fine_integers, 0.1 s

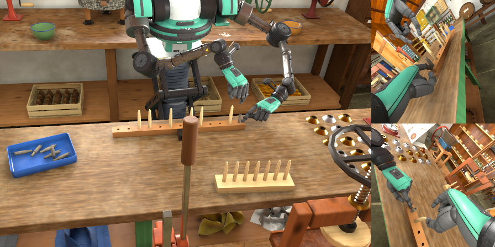R 554 86 152, 1 0 -100, 85 53 1, 17, tips 15 24 124, 15 70 125, 7 43 74, -10 40 66, -21 39 59. L 541 199 3, 15 -37 -92, -37 84 -40, 0, tips 32 -78 95, 29 -116 118, 5 -40 64, -10 -38 59, -22 -37 55. Base. Camera 1654 -501 913, -76 26 -59, 29 96 6
55402,8556,15223,15245,27378,34,1700,1463,2447,12375,1499,6964,12515,664,4329,7387,-982,4011,6632,-2134,3886,5924,54121,19897,334,-6128,29443,-6169,0,3228,-7777,9457,2933,-11618,11840,535,-3974,6395,-953,-3770,5869,-2199,-3741,5477,0,0,0

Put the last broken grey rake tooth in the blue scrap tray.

55446,11845,12390,15090,27663,29,1731,1455,2432,12376,1492,6939,12510,660,4341,7410,-983,4010,6642,-2125,3878,5862,53854,20311,-1681,-6163,29772,-5104,0,3224,-7793,9442,2479,-7756,12623,532,-3976,6387,-955,-3774,5862,-2188,-3744,5469,-10,11,3
